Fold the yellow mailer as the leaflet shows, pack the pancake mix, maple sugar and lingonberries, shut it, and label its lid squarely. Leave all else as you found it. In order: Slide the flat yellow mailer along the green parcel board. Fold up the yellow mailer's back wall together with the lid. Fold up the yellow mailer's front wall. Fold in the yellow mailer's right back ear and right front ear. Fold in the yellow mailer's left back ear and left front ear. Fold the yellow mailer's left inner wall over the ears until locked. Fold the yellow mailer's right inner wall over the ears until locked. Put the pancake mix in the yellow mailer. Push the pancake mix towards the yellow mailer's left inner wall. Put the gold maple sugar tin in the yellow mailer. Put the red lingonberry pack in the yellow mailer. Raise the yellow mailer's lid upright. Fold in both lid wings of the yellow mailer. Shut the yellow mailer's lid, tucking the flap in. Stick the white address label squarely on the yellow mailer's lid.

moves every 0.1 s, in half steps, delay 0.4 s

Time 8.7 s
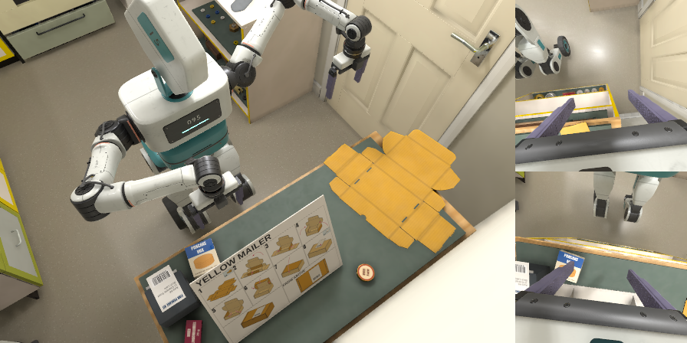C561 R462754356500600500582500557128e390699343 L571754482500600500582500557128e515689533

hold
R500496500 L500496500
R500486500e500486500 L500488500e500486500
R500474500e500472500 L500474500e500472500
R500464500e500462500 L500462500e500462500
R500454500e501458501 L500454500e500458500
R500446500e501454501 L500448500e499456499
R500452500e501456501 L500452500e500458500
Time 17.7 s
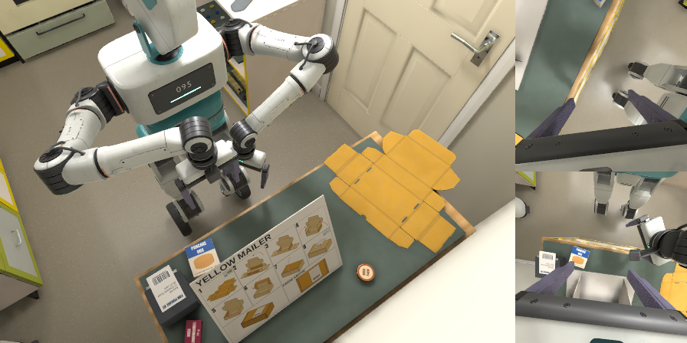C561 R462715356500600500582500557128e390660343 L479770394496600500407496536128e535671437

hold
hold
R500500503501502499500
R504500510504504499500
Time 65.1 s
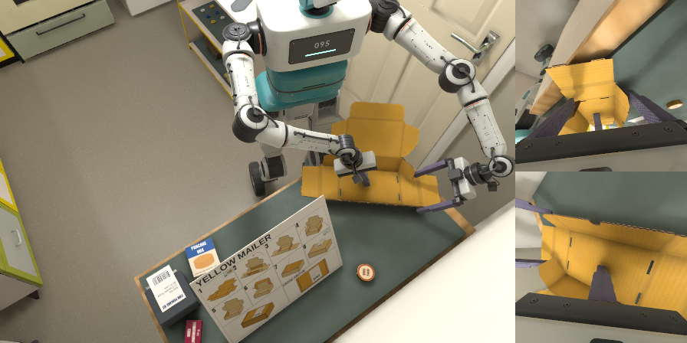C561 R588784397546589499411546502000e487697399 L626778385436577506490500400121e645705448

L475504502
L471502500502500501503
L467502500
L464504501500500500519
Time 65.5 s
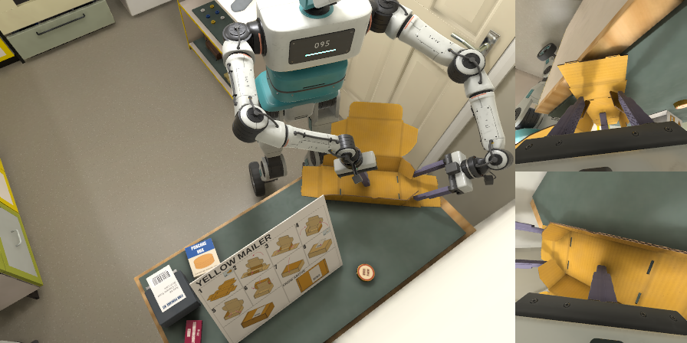C561 R588784397546589499411546502000e487697399 L626779391436577506490500400081e653702455

L466502502
L466502502501500503522
L469502501
L476502500
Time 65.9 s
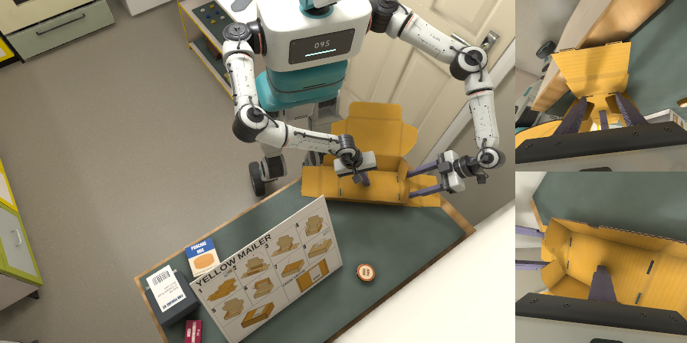C561 R588784397546589499411546502000e487697399 L621779391436577506490500400069e654701457

hold
L499502497500500500472
L513502495
L529502494500500500460
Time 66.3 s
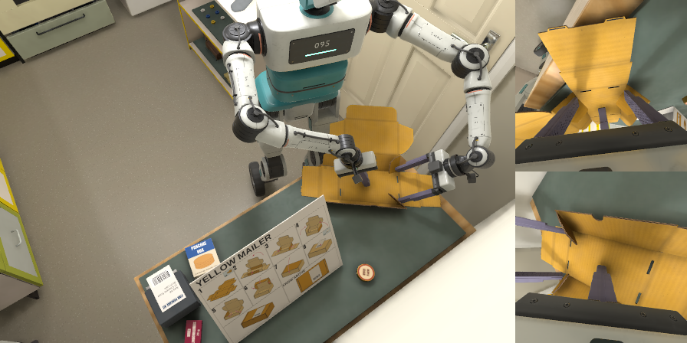C561 R588784397546589499411546502000e487697399 L613779392436577506491500400110e655700458

L545504494500500500460
L554502494500500500480
L563496492
L562492494500500496530
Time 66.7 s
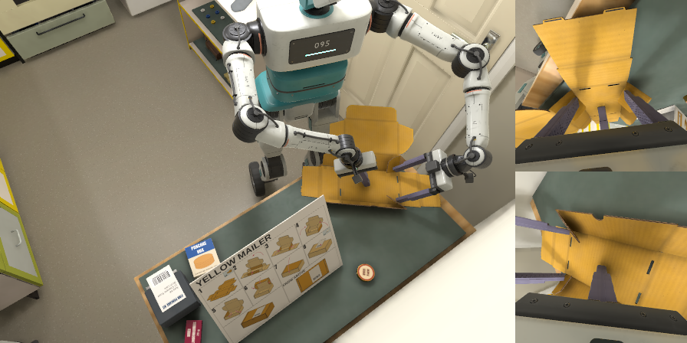C561 R588784397546589499411546502000e487697399 L612779392436577506490500400110e655700458

L531480504499500482500e516462514
L498468514498500471500e531428532
L479460521498500466529
L473452525497500459500
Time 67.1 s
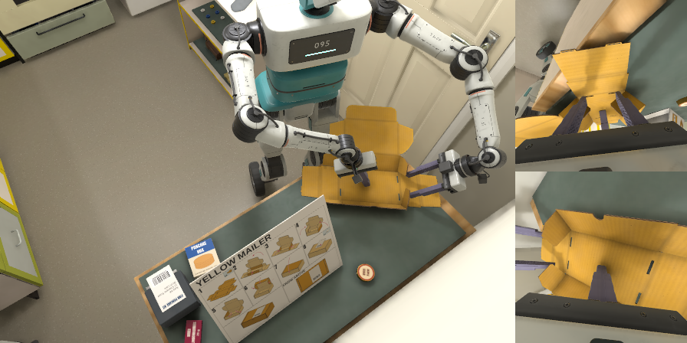C561 R588784397546589499411546502000e487697399 L623778391436577506490499400070e654701456

L467444529496500452500
L477458522496500465500
L491486509
hold
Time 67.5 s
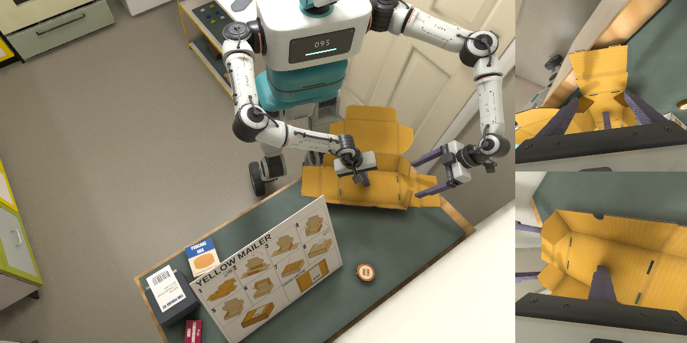C561 R588784397546589499411546502000e488697399 L625771394452587505490500400120e659689462

hold
hold
hold
hold
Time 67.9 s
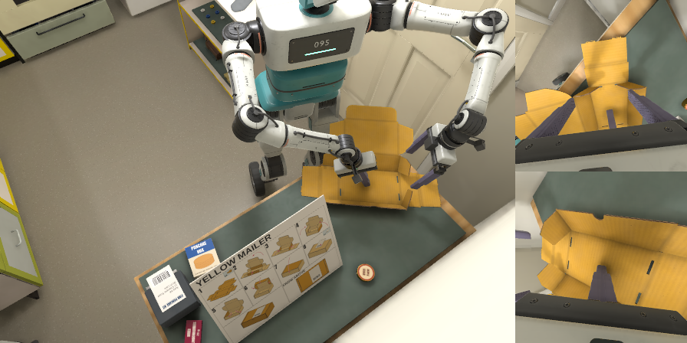C561 R588784397546589499411546502000e488697399 L620762399475597501491499400128e660676466

L499502497
hold
hold
hold
L500524496487500500500
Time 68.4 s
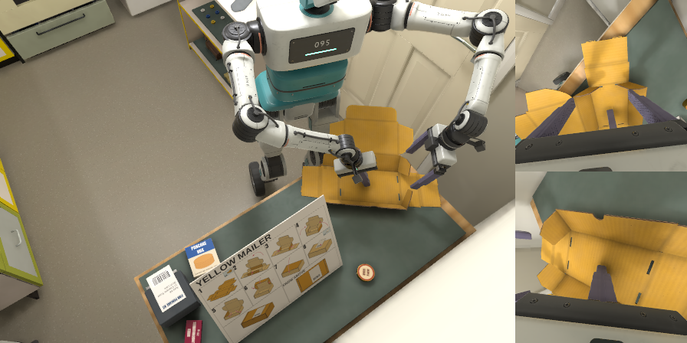C561 R588784397546589499411546502000e488697399 L620763399474597502490499400128e659677466

L496538489475500502500
L497526474483500503500
L498508457497500501500
L496506452504500500500
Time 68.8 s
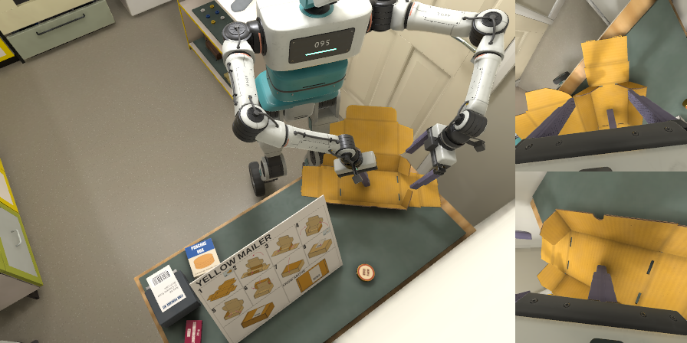C561 R588784397546589499411546502000e488697399 L619763398474597500490498400128e659677466

L497512459504500500492
L499516478509500500500
L501518494516500499472
L502516501
